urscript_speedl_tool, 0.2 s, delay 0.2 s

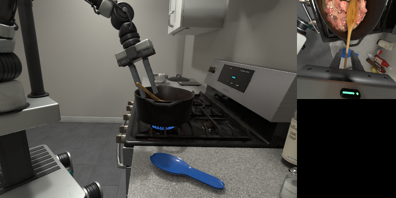R 6 149 588, 36 91 -22, 90 -40 -19, 34. Camera 348, 1 28 96, 100 -3 0

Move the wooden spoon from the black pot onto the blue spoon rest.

speedl(in_tool([0.000, 0.000, 0.000, 0.00, 0.00, 0.00]), a=5)
rq_move(186)
